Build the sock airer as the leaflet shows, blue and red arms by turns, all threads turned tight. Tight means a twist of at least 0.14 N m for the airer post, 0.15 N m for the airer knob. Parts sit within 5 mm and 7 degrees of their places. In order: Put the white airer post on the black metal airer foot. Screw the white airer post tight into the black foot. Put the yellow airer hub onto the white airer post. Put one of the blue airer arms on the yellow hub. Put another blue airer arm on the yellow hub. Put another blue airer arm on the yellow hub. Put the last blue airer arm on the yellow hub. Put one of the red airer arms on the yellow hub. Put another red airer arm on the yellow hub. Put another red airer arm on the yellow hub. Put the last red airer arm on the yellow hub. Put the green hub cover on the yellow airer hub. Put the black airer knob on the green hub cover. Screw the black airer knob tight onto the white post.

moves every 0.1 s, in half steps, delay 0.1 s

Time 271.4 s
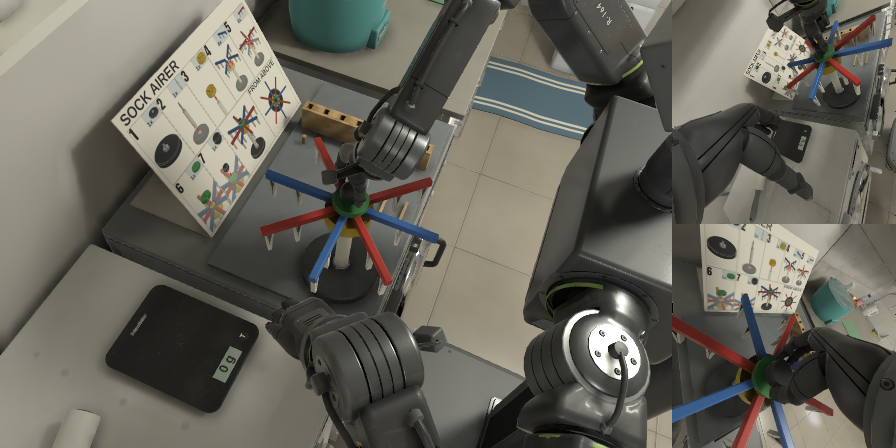C557 R516669377503599487475513596036t508515604i521562605m504564606r491535547l482535543e564583409 L504648304504600492550492414080t513510603i518411604m503410605r489410602l476412586e544633227

Rt503487500i499518499m501514500r500499505l500499504
Rt503491500i499512500m501509500l500499503
Ri500504500r500500502
Rt501499500m500500499r500500502l500500501
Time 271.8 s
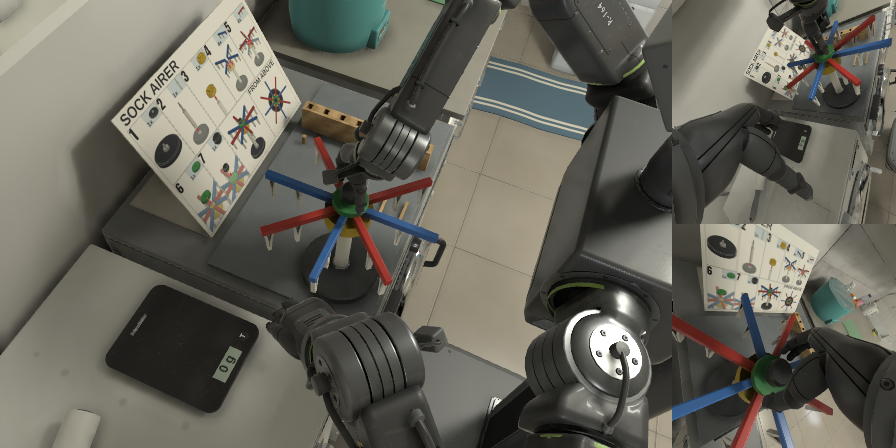C557 R516669377503599487474513596061t512503604i520576605m505576606r492534552l482533547e564583409 L504648304504600492550492414080t513510603i518411604m503410605r489410602l476412586e544633227

Rl500500501
Rr500500502l500500501
R503492501r500500502l501500501
R504466505500498500500l501500501e521478493
R508436512500492500500l500500501e548452486
R528412522503464501500r500500501l500500501e582432507
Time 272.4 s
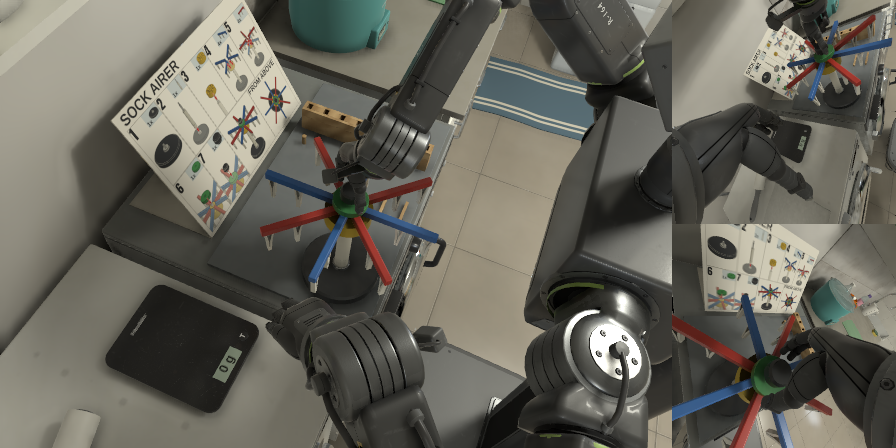C557 R516666377503599487474513596060t512503604i520576605m505576605r492534555l482533549e567580408 L504648304504600492550491414080t513510603i518411604m503410605r489410602l476412586e544633227

R554408529503432501500l500500501e605436545
R577422536504408501500
R588442538505396503500
R592460543505396503500e613512638
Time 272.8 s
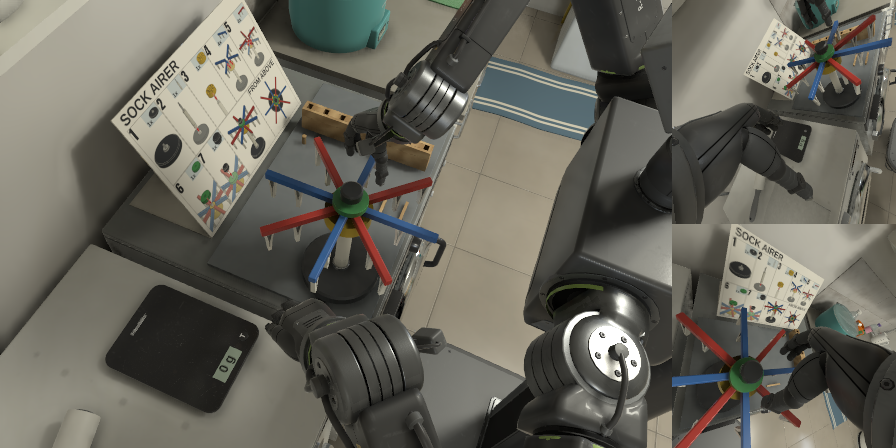C557 R524652382507599490441512580060t512503604i520576605m505576605r492534556l482533550e585572420 L504648304504600493550492414080t513510603i518411604m503410605r489410602l476412586e544633227

R592472543503400503500e613536640
R585478542503416503500
R573480537503434503500
R550486526503460501500
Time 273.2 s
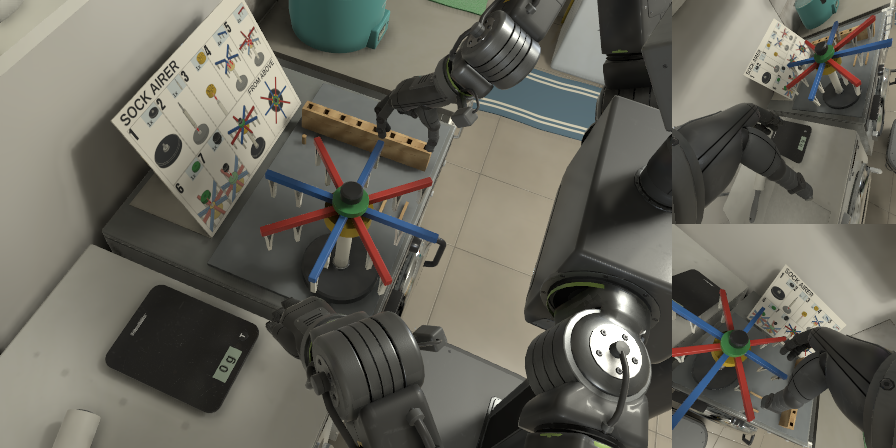C557 R538648389508600496408509538060t512503604i520576605m505576605r492534556l482533550e602578441 L504648304504600492550492414080t513510603i518411604m503410605r489410602l476412586e544633227

R528492514502480499500
hold
hold
hold
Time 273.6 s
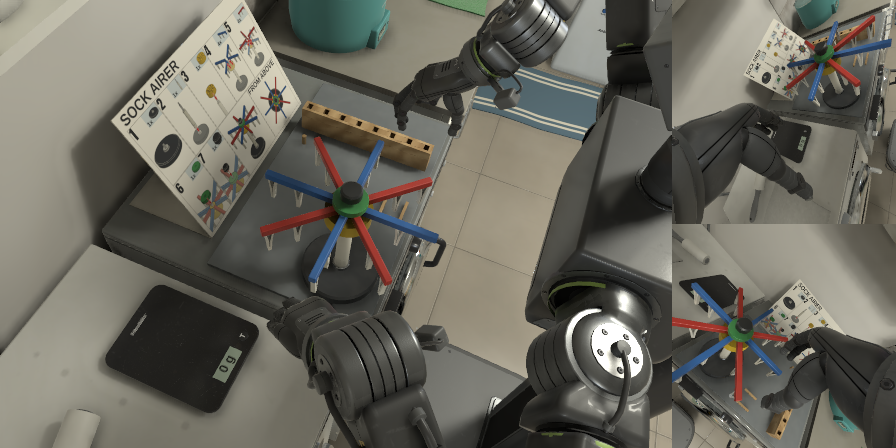C557 R543646392508600498404508526060t512503604i520576605m505576605r492534556l482533550e606580445 L504648304504600492550492414080t513510603i518411604m503410605r489410602l476412586e544633227

hold
hold
hold
hold
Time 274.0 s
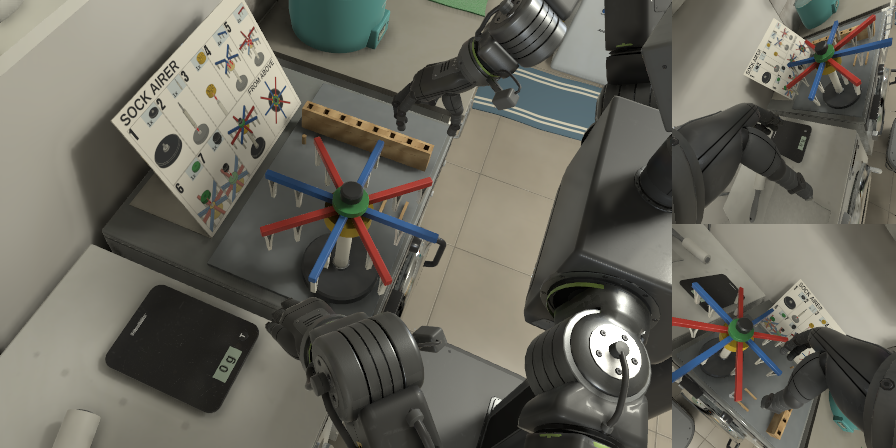C557 R543646392508600498404508526060t512503604i520576605m505576605r492534556l482533550e606580445 L504648304504600492550492414080t513510603i518411604m503410605r489410602l476412586e544633227

hold
hold
hold
hold
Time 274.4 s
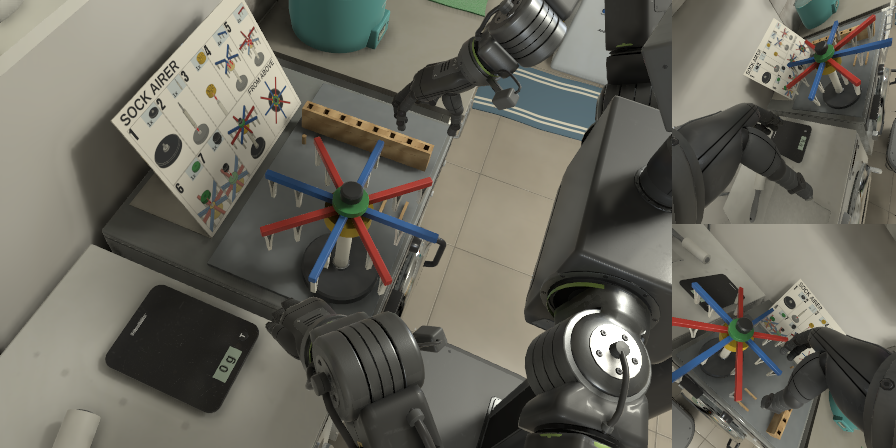C557 R543646392508600498404508526060t512503604i520576605m505576605r492534556l482533550e606580445 L504648304504600492550492414080t513510603i518411604m503410605r489410602l476412586e544633227

hold
hold
hold
hold
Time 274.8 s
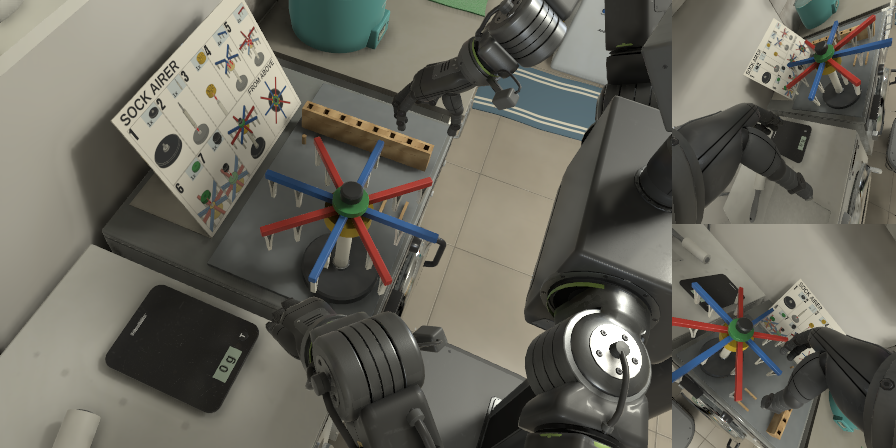C557 R543646392508600498404508526060t512503604i520576605m505576605r492534556l482533550e606580445 L504648304504600492550492414080t513510603i518411604m503410605r489410602l476412586e544633227

done
